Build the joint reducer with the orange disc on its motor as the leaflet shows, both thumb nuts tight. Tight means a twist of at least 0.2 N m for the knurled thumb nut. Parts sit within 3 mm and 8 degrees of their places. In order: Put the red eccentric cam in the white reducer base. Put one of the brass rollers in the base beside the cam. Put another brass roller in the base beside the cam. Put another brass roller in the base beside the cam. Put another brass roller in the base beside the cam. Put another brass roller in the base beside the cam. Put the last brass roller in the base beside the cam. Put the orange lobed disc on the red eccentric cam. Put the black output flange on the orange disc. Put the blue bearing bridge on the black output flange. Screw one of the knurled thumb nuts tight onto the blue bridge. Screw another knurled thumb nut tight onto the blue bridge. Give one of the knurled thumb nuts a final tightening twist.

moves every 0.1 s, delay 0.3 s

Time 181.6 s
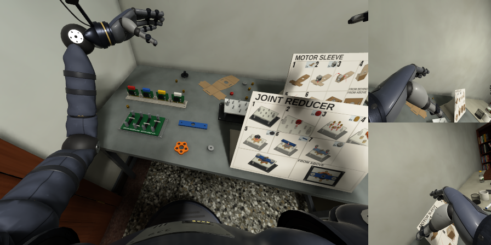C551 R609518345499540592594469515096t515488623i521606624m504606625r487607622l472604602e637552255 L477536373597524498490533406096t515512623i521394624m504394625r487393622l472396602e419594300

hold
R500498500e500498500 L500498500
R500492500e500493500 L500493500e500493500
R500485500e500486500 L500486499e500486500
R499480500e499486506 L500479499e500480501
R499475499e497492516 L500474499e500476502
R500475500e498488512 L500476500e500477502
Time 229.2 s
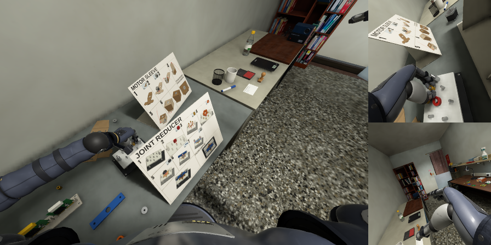C551 R609518345499540592594469515096t515488623i521606624m504606625r487607622l472604602e637552255 L435645332496600505470504405010t515468625i524443625m506442626r490457556l478458551e372589250

L483487525500506498500m500493500r500501504l501502506
L476498535501509497500r500500503
L474511537501510497500r500500502l500500503
L476520534501510497500r500500502l500500502
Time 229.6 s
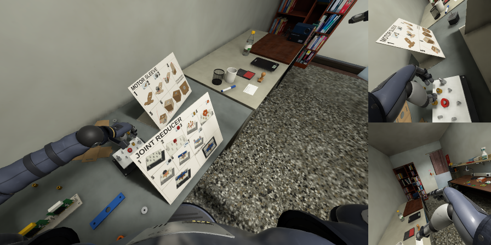C551 R609518345499540592594469515096t515488623i521606624m504606625r487607622l472604602e637552255 L432637336498600506467505406034t515478625i524429625m506429626r490460560l478459554e370585253

L481523527501508498500r500500502
L485522521502506499500r500500502
L490517514501504499500r500500502
L494510508r500500502l501501501
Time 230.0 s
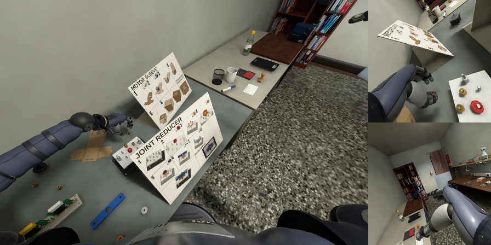C551 R609518345499540592594469515096t515488623i521606624m504606625r487607622l472604602e637552255 L423641350502600506455507411035t515478625i524428626m506428626r490460563l478460558e371585257

L497505504501501500500
L498502502
hold
hold
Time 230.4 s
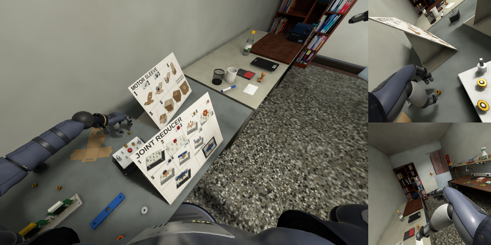C551 R609518345499540592594469515096t515488623i521606624m504606625r487607622l472604602e637552255 L418648357505600507450508414035t515478625i524428626m506428626r490460565l479461559e374588261

hold
L500508499t500494500i500506500m500506500
L499516499e502503502
Re500499499 L499519500t500494500i500506500m500506500
L500518501t500494500i500506500m500506500
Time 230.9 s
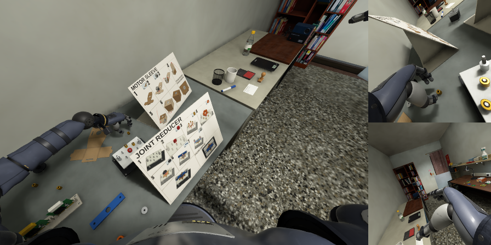C551 R609518345499540592594469515096t515488623i521606624m504606625r487607622l472604602e637552255 L417649358505600508449509414035t515478625i524428626m506428626r490460566l479461560e374588261

L501516499t500495500i500506500m500506500
L499511499t500495500i500506500m500506500
L500505500t500495500i499506500m500506500
Lt500495500i499506500m500506500
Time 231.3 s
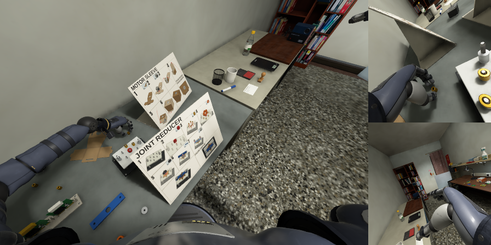C551 R609518345499540592594469515096t515488623i521606624m504606625r487607622l472604602e637552254 L417658358505600508449509414019t515471625i524436626m506436626r490460566l479461560e376590262

L500500500t500494500i500506500m500506500
Lt500499499i500502499m500506499
Lt500494498i500503498m500502498
Lt501490496i499504498m500504497r500500498l500499498
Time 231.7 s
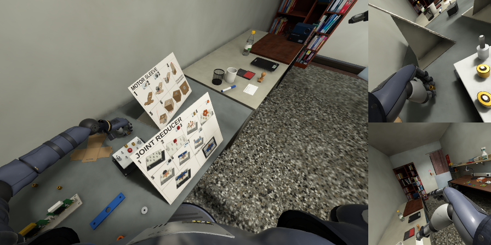C551 R609518345499540592594469515096t515488623i521606624m504606625r487607622l472604602e637552254 L417660358505600508449509414008t515466625i524443626m506443626r490460566l479461560e377592262

Lt501489497m500502498r500500497l501500497
Lm500504498
Lr500500497l501500497
Lt500492498r500500497
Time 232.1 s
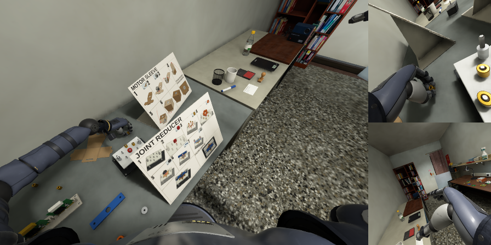C551 R609518345499540592594469515096t515488623i521606624m504606625r487607622l472604602e637552254 L417660358505600508449509414006t515465624i524444625m506444625r490460565l479461559e377592262

L500498500
L500491500500501500500r500500497l500500498
L501482499500502500500
L506473492500505500500
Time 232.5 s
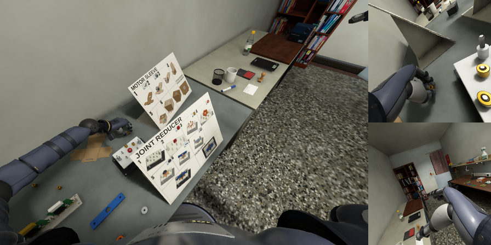C551 R609518345499540592594469515096t515488623i521606624m504606625r487607622l472604602e637552254 L417660357505600508449509414005t515464625i524444625m506443625r490460561l480461556e377592262

L511466485501509500500r500499498l500499498
L516463479501513499500
L519464474501516499500t501490497i498505499m500505498
L521468472500518500500t501489496i498505498m500506497r499499499l500499499
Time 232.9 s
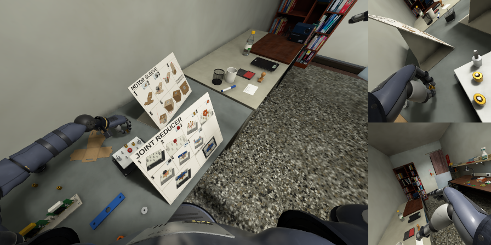C551 R609518345499540592594469515096t515488623i521606624m504606625r487607622l472604602e637552254 L419650355505600508444509417006t515464625i524444625m506443625r490460559l479461554e375588261

L523473471499519501500t501488496i498506498r499499499l500499499
L526484467499518502500
L528495464498517503500i499506498r500499499l500499499
L527505466498515502500
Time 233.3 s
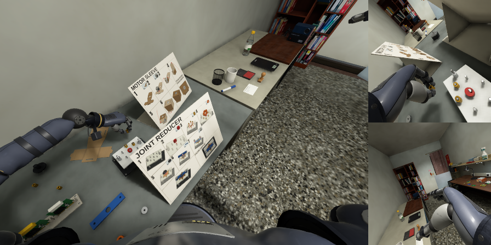C551 R609518345499540592594469515096t515488623i521606624m504606625r487607622l472604602e637552254 L429634342506600507423510437005t515464624i523444626m507444625r490459557l479459552e369580256

L522512472499512501500
L513516483499507500500
L505516494499503500500
L501510499
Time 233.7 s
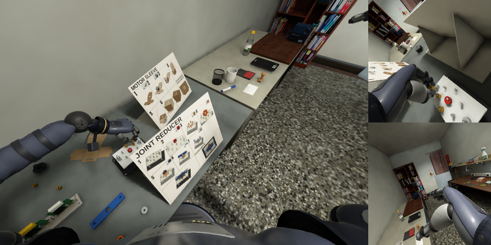C551 R609518345499540592594469515096t515488623i521606624m504606625r487607622l472604602e637552255 L439634329504600505412506453005t515464624i524444626m507444625r490458556l478458551e368580254

hold
hold
hold
hold
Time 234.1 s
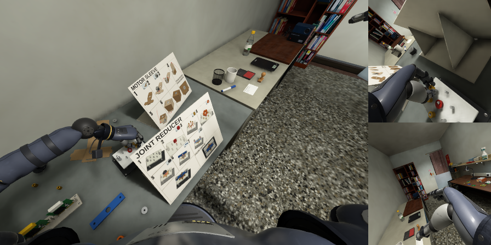C551 R609518345499540592594469515096t515488623i521606624m504606625r487607622l472604602e637552254 L442640326504600504410505458005t515464624i524444626m507444625r490458556l478458551e369582254

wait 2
L499500501499500499500
L499501501497500498500
L499503501496500498500
L500504501
L500504500
L500505499
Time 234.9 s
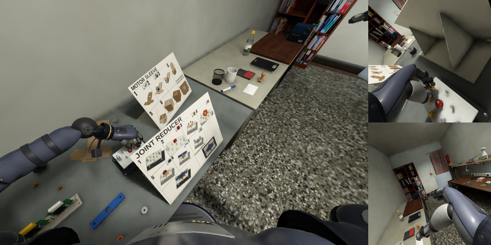C551 R609518345499540592594469515096t515488623i521606624m504606625r487607622l472604602e637552254 L441640326506600502410506457005t516464624i524444626m507444625r490458556l478458551e369582255

L500505500
L500505500
L500505500
L500504500
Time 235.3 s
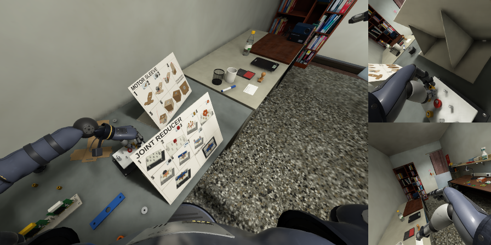C551 R609518345499540592594469515096t515488623i521606624m504606625r487607622l472604602e637552254 L441642326507600499410506457005t516464624i524444626m507444625r490458556l478458551e370584255

L500504500
L500504500
L500504500
hold
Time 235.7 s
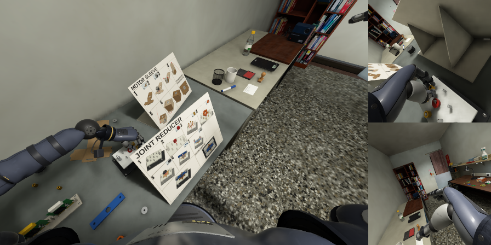C551 R609518345499540592594469515096t515488623i521606624m504606625r487607622l472604602e637552254 L441644326507600499410506457005t516464624i524444626m507444625r490458556l478458551e370584255

hold
hold
Lt500494498i499503499m500503499
L500501500t501500500i500500501m500501500
